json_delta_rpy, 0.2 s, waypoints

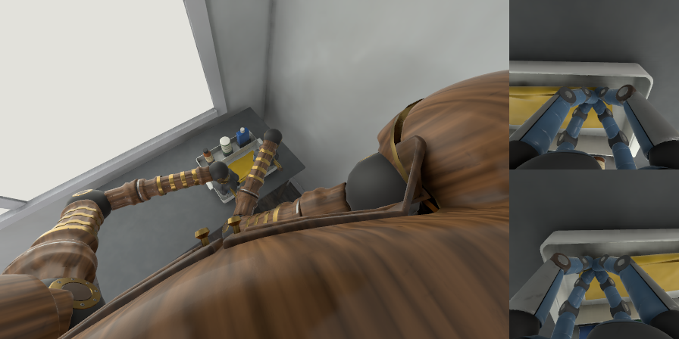R 484 -225 35, 5 10 -99, 50 86 11, 7, tips 0 -15 178, 8 -2 175, 1 12 177, -11 2 177. L 423 -1 35, 9 -6 -99, -86 51 -11, 7, tips 0 14 179, 4 1 174, 2 -12 178, -10 -3 177. Base. Camera 92 -20 942, 38 -15 -91, -36 -93 0

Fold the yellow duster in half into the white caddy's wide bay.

{"right": {"position": {"x": -0.2, "y": 0.0, "z": -0.5}, "rotation": {"roll": -0.1, "pitch": 0.0, "yaw": 0.0}, "grip": 0.00, "thumb": {"thumb_x": 0.0, "thumb_y": 6.7, "thumb_z": -3.6}, "index": {"index_x": -5.5, "index_y": 2.0, "index_z": -2.8}, "middle": {"middle_x": -1.0, "middle_y": -8.9, "middle_z": -4.8}, "ring": {"ring_x": 9.2, "ring_y": -1.9, "ring_z": -5.3}}, "left": {"position": {"x": 0.1, "y": 0.5, "z": 0.2}, "grip": 0.00, "thumb": {"thumb_x": 0.0, "thumb_y": -9.2, "thumb_z": -5.1}, "index": {"index_x": -2.3, "index_y": -1.8, "index_z": -1.0}, "middle": {"middle_x": -2.1, "middle_y": 11.4, "middle_z": -6.3}, "ring": {"ring_x": 8.9, "ring_y": 3.2, "ring_z": -5.0}}}
